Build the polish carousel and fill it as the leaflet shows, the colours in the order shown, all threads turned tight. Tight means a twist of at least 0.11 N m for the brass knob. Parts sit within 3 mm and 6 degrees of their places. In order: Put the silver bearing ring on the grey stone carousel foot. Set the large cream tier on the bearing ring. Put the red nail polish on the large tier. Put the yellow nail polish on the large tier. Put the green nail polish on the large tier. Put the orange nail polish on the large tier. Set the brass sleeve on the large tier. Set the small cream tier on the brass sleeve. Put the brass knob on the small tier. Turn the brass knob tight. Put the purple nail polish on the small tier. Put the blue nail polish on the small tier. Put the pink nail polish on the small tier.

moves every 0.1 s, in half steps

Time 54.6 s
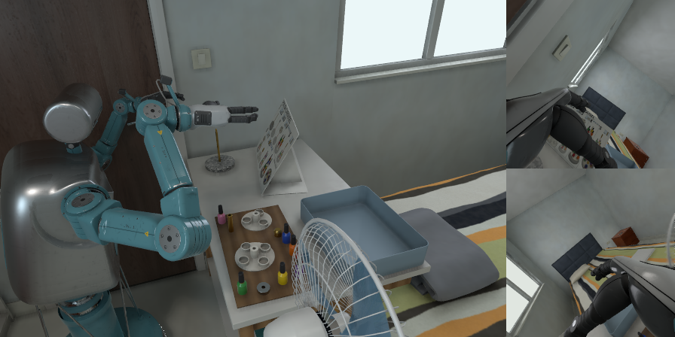C530 R485581465548518586587506451096t515488623i521606624m504606625e458623390 L413615582573508432432521430096t515512623i521394624m504394625e320677588

hold
B500497496
B501488485
B502477471
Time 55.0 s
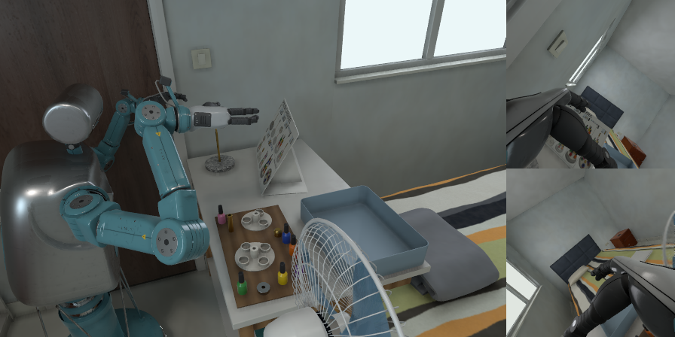C530 R487580459550518584585506448096t515488623i521606624m504606625e458623386 L418615577571508430430521432096t515512623i521394624m504394625e324677587

B503466457
B504457445
B504450437
B503446431
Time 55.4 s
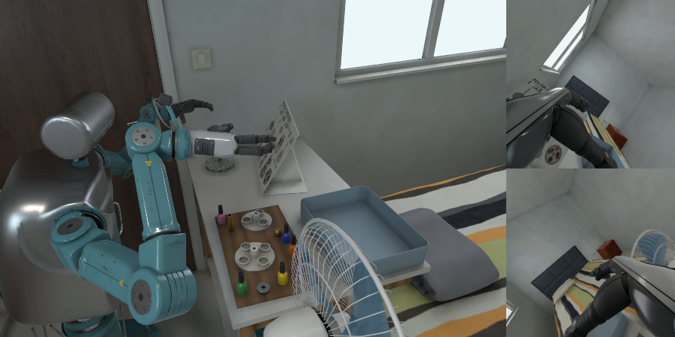C530 R496581416564518574575506434096t515488623i521606624m504606625e454623353 L448615545557508418419521445096t515512623i521394624m504394625e354677572

B503444428
B503444428
B503447432
B503452439
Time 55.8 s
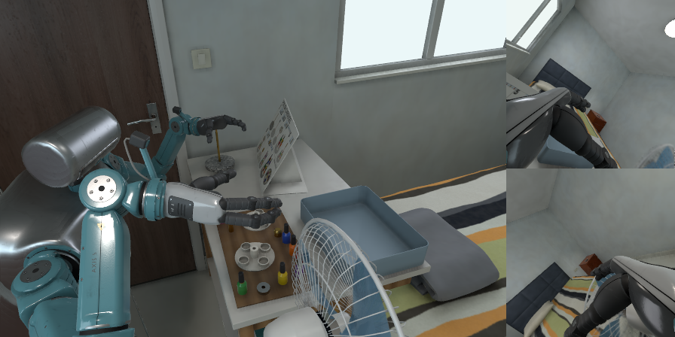C530 R495581362579518559559506420096t515488623i521606624m504606625e441623309 L477615497539508408409521464096t515512623i521394624m504394625e391677545

B503460449
B503469460
B502480473
B501491488
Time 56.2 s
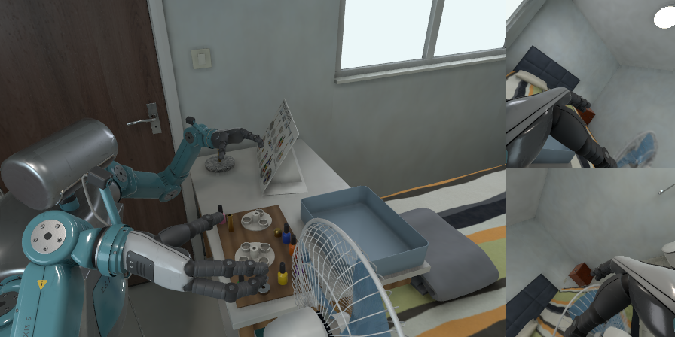C530 R490581335585518550550506414096t515488623i521606624m504606625e429624285 L487615472528508404406521474096t515512623i521394624m504394625e409677525

hold
hold
hold
hold
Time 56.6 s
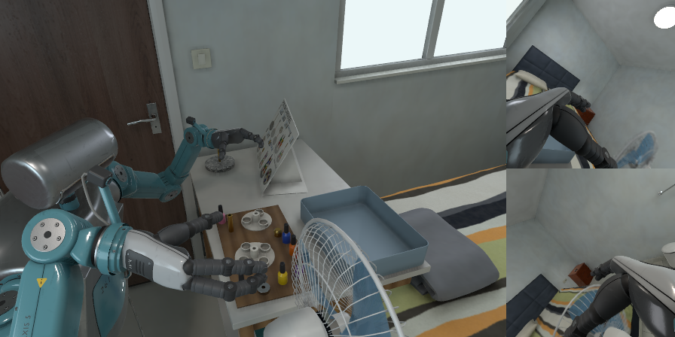C530 R490581336585518550550506414096t515488623i521606624m504606625e429623285 L486615473529508405406521474096t515512623i521394624m504394625e409677525

hold
hold
R500498500 L500498500
R498488500e510498508 L498488500e494486504
R496474500e516492514 L496474500e488468506
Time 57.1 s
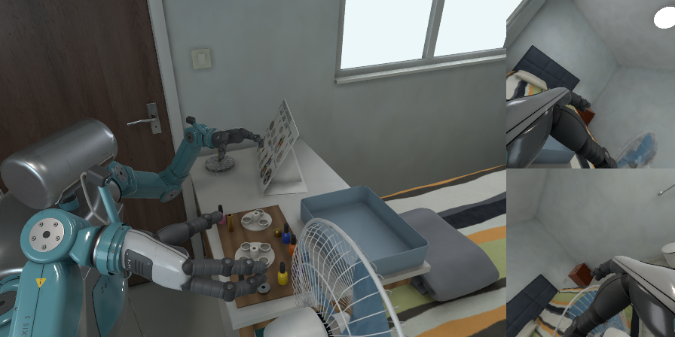C530 R490580335585518550550506414096t515488623i521606624m504606625e430623285 L487614473529508404406521474096t515512623i521394624m504394625e409676525

R494460500500500498500e514482518 L496460500500500498500e486452506
R494450500e514472520 L496450500e488444506
R498444500e516464524 L498444500e492438508
R500448500e512466520 L500448500e494442504
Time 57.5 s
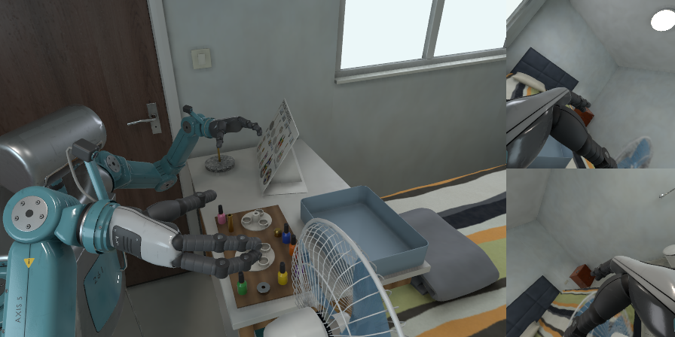C530 R489569335585517550550506414096t515488623i521606624m504606625e433618289 L486603472529508404406522474096t515512623i521394624m504394625e407664527

R500452500e506466518 L500452500e494448502
R500460500e502470514 L500460500e492454500
R500460500e502470514 L500462500e492454500
R502460500e502470514 L502460502e492454500
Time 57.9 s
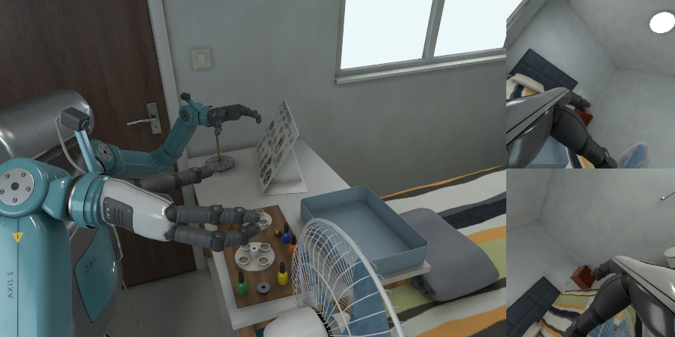C530 R489560335585517550550505414096t515488623i521606624m504606625e434611293 L486594472528508404406522474096t515512623i521394624m504394625e406654527

R502460500e502468514 L500458502e494452498
R502460500e500470514 L500460500e494454498
R502460500e502470516 L502460500e494454498
R502460500e504470518 L502462500e494454498
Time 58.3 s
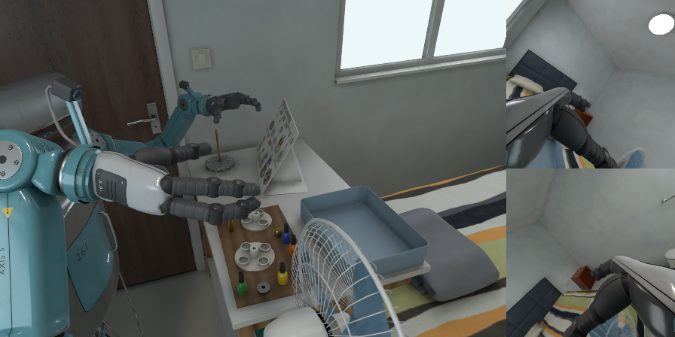C530 R489551335585517550550505414096t515488623i521606624m504606625e434604296 L486585473529508404406522474096t515512623i521394624m504394625e404644526

R502460500e506472520 L502462500e494454498
R504464500e508476522 L502464500e494456498
R504470500e508482524 L502470500500500502500e492460498
R504484502500500502500e510494524 L504484500e490472498
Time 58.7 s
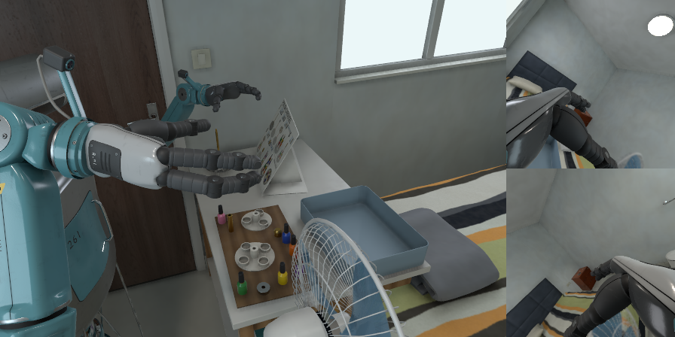C530 R490544335585517550550506414096t515488623i521606624m504606625e435599300 L486578472528508404406522474096t515512623i521394624m504394625e403635526

Re510502520
R502502500
hold
hold
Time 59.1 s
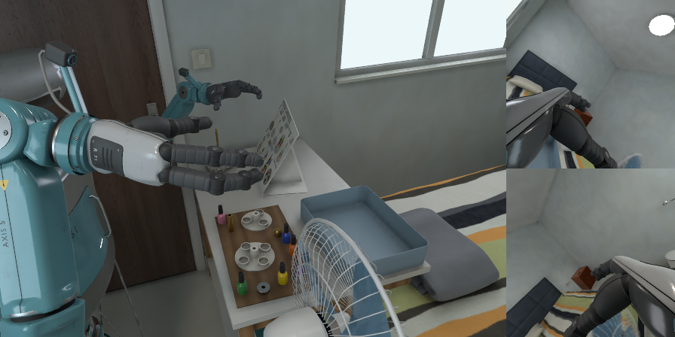C530 R491544336584518550550506414096t515488623i521606624m504606625e437600303 L487578473528508404406521474096t515512623i521394624m504394625e402633526

hold
hold
B507503500
B519507500
